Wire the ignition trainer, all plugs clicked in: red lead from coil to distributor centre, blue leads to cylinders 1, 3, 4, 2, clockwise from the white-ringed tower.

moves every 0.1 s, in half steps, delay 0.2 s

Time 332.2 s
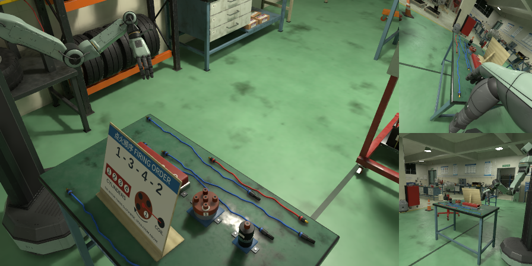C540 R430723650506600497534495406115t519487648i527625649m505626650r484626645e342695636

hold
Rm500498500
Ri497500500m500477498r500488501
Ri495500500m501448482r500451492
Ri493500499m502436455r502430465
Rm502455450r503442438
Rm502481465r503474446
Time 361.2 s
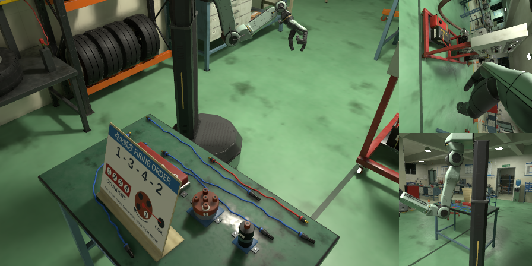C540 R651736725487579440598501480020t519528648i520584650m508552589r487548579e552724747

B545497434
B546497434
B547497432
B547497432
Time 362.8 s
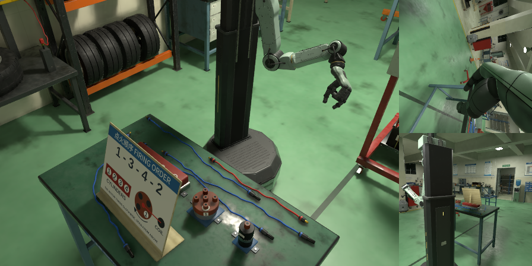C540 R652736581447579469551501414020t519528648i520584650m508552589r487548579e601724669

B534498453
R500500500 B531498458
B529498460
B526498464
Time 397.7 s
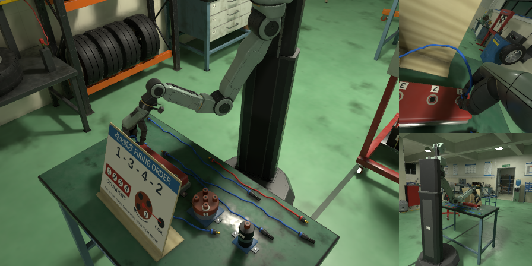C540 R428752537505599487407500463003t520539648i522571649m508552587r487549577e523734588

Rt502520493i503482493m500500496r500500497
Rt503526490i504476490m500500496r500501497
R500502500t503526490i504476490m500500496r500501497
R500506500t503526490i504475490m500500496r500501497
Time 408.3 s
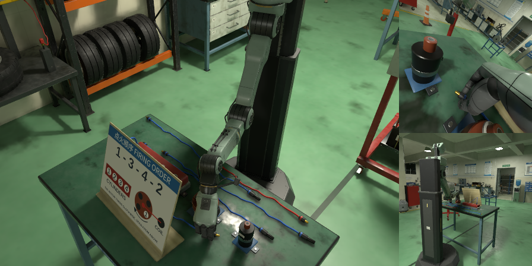C540 R509774436508600497473499404006t519538648i521574651m508552590r487548580e543724547

Rt500504499i501493498
Rt502516495i503483494m500500497r500500497
Rt503526490i505473489m500500496r500500496
Rt504530488i506471487
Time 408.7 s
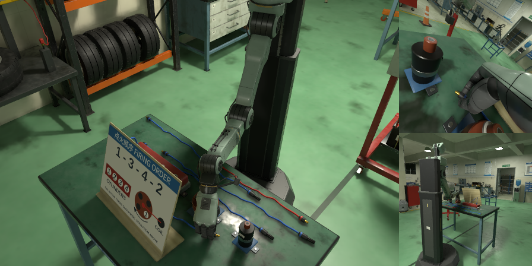C540 R509774436508600496473499404004t519539649i521572651m508552590r487548580e543724547

Ri504470487m500500496r500500496
Rm500500496
Rr500500497
Rm500500496r500501497
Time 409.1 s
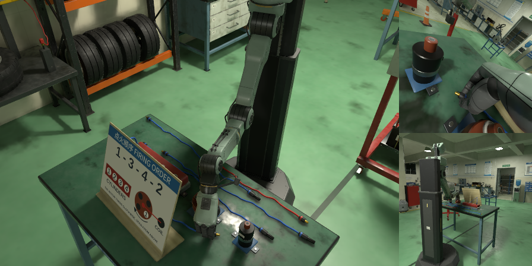C540 R509774436508600497473499404001t518541648i521570650m508552584r487549575e543724547

hold
Rm500500496r500501497
hold
R501496502503500503500t506529488i505471487m500501497r500501497
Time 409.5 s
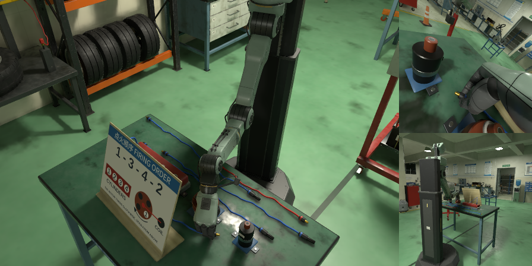C540 R509774436508600496473499404002t518541648i521570650m508553580r487549571e543724547

R502474501504500507500
R504454499504500513500
R506448498505502524500t507528489m500501499r500501499
R506454500507502531500
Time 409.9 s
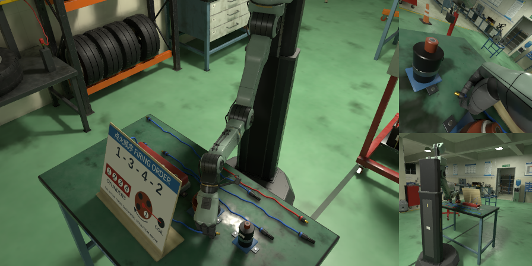C540 R509771436505600498473499404001t518541648i525571651m508554577r487551568e544724547

R506458500508502533500
R504460501509502535500
R504464501509502535500
R506466500509502535500t508528489i502470486
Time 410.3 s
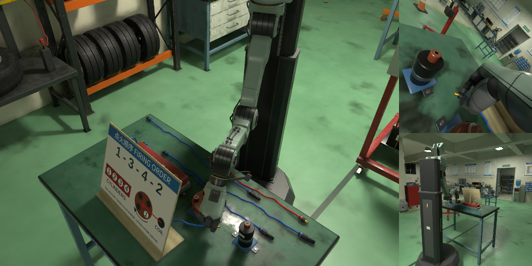C540 R510761437482598503471497404002t518541648i525571651m508554576r487551567e550725545

R507466502509502535500
R505468503509502535500
R505470503509502535500t509529489i504471487
R505470503509502535500
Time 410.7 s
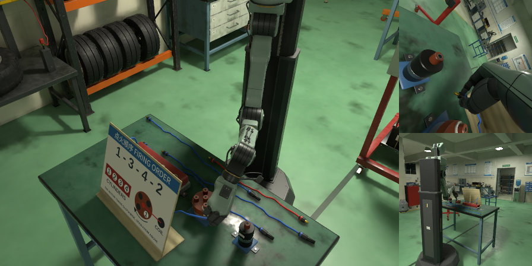C540 R510753438457590509471495404002t518541648i523571650m508554576r487551567e556725543

R504472505509502535500
R504472507509502535500
R502474508509502535500
R501476510509502535500
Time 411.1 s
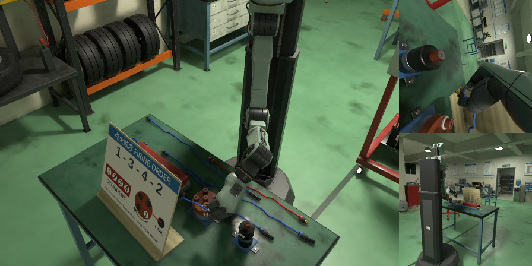C540 R509746439435575515471493405003t523540649i521570650m508554576r487551567e562725543

R500476515510502534500t503530488
R498480520509502535500
R495488525509502535500
R493496531509502535500
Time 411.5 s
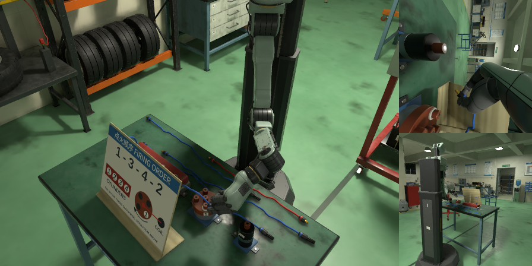C540 R509739442418554520471492405003t523540649i521570650m508554576r487551567e566726545

R492502536508502533500
R492508536508502533500
R492512534507502531500t502530488
R494522527506502527500
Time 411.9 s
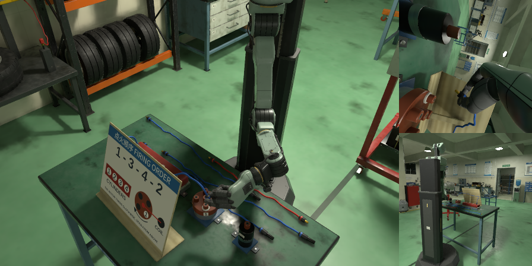C540 R507737449408531523473490404003t523540649i521570650m508554576r487551567e568731551

R496534516505500524500
R498540507505500517500
R499542502
R500532500
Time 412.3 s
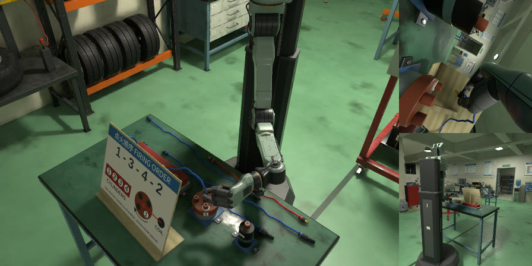C540 R505742454404511525474489404003t522540649i521570650m508554576r487551567e568733555

hold
hold
hold
Rt502529488
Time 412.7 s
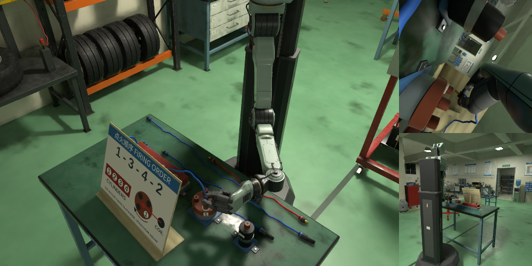C540 R505747454404509525474489404003t522540649i521570650m508554576r487551567e568733555

hold
hold
hold
hold
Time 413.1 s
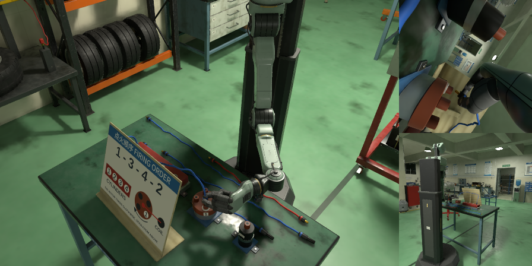C540 R505747454404509525474489404003t521540648i521570650m508554576r487551567e568733555

hold
hold
hold
hold
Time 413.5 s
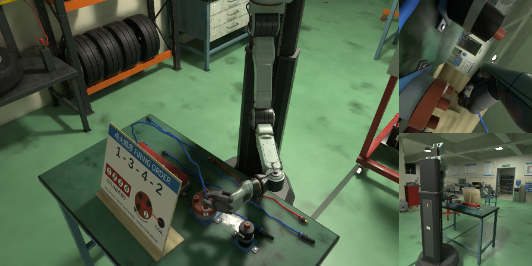C540 R505747454404509525474489404003t521540648i521570650m508554576r487551567e568733555

Rt502529488
hold
hold
R500500500
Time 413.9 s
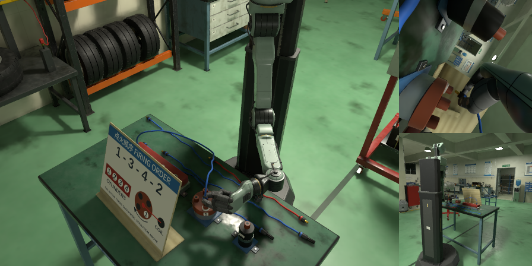C540 R505747454404509525474489404003t521540648i521570650m508554576r487551567e568733555

hold
hold
hold
hold
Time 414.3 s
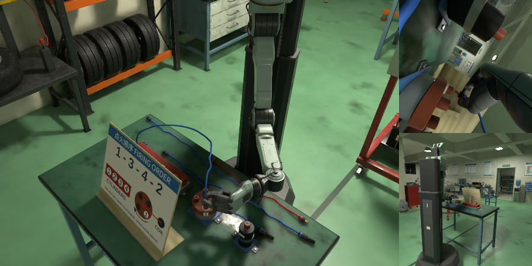C540 R505747454404509525474489404003t521540648i521570650m508554576r487551567e568733555

hold
hold
Rt501529488
hold
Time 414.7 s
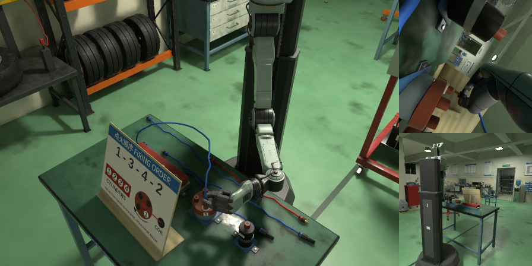C540 R505747454404509525474489404003t521540648i521570650m508554576r487551567e568733555

hold
hold
hold
hold
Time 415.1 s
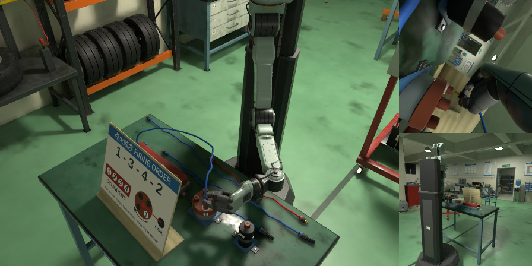C540 R505747454404509525474489404002t519541648i521570650m508554576r487551567e568733555

hold
hold
hold
hold
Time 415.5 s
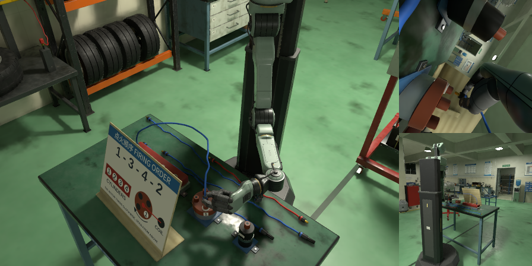C540 R505747454404509525474489404002t518541648i521570650m508554576r487551567e568733555

Rt505529488
hold
hold
hold
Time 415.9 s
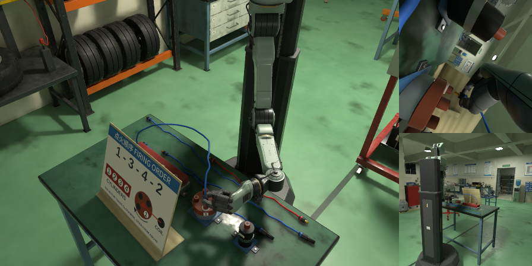C540 R505747454404509525474489404002t518541648i521570650m508554576r487551567e568733555

hold
hold
R500502500508500498500
R501506498520500496500
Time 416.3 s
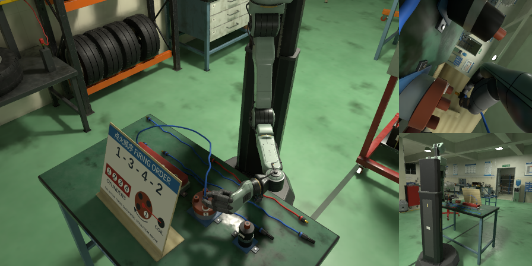C540 R505747454404509525474489404002t518541648i521570650m508554576r487551567e568733555

R501508498520500496500
R500510500t506529488
R501508502
R500506500499500498500
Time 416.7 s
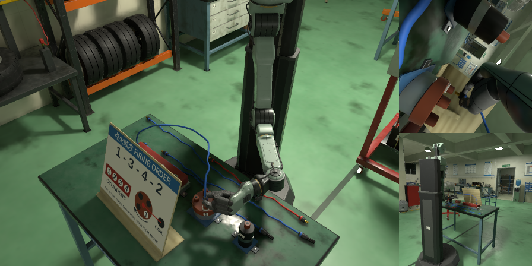C540 R506748454404508526474500403002t518541648i521570650m508554576r487551567e568733554

R500506500
R500508500
R500510500
R498510501
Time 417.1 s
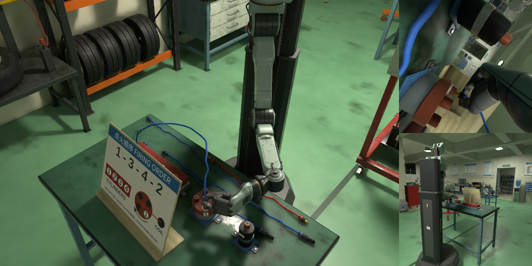C540 R506750454404509526474500403002t519541648i521570650m508554576r487551567e568732554

R499512502
R499514502
R498512501
R498510501
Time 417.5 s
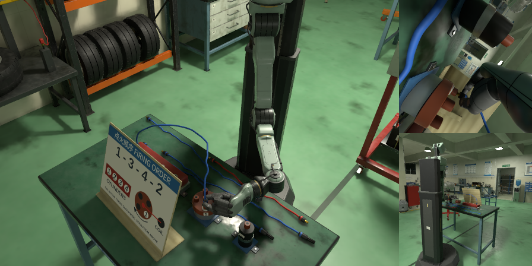C540 R506751454404509526474500403002t518541648i521571650m508554576r487551567e569732553

hold
Rt508529488
hold
hold
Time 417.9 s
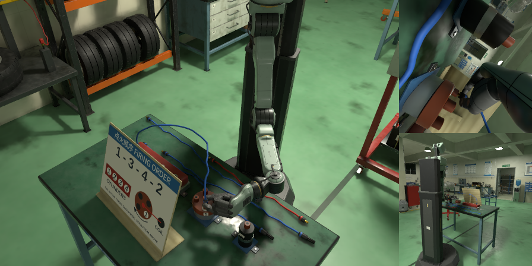C540 R506752453404509526474500403002t517541648i521571650m508554576r487551567e569732553

hold
R498506501
R498502501t506522492i504478491
Rt502508498i501492498
Rt499500500i500501500
hold
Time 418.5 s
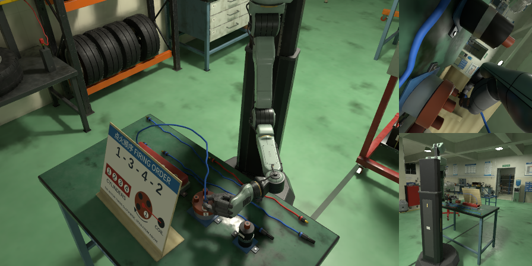C540 R506751453404509526474500403003t518540648i521570650m508554576r487551567e569732553

R498502501t500500499i500501500
Rt501500500
Rt501498500i500502500
Rt501496500i499505499m500498503r500499504
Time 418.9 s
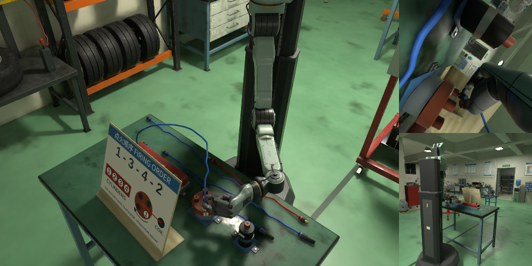C540 R506752454404509526474500403006t517538648i521573651m508554576r487551567e569732553

Rt502496500m500499504r500499506
Rt502498500m500499509r500499506
R500498500499500498500t501500500i500501500m500501506r500499507
R498496501496500487500m500500504r500499506
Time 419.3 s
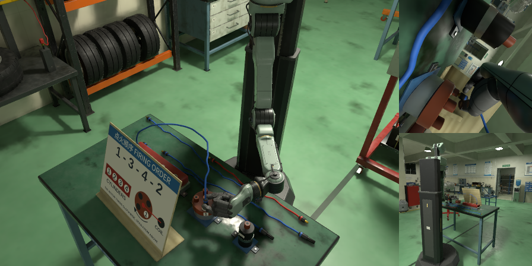C540 R506752453404509526474501403011t518534648i521577650m508553579r487550572e568732553

R498494501492500475500t500501500m500500503r500499505
R496492501491500469500i500499500m500500503
R497490503491502469500
R496490501491502469500m500500503
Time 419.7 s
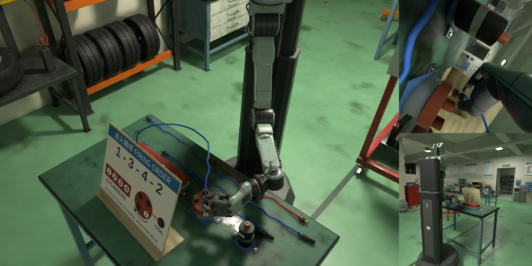C540 R505751453406522525474500403011t519535648i521578650m508553586r487549579e567733555

R496492501490500467500
R494492502492500467500
R494492502493500469500
R494492502491500469500
